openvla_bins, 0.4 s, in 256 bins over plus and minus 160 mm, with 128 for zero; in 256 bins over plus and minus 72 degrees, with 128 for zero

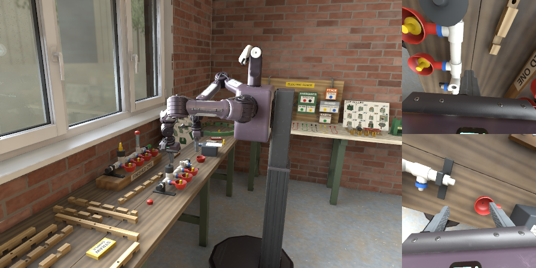R -32 90 1833, -2 96 26, -10 -26 96, 82. L -169 156 1634, 7 87 49, -95 -9 30, 0. Base. Camera 692, 2 -96 -27

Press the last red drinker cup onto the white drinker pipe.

141 135 148 129 60 109 189 128 128 128 128 128 128 0 128 128 128
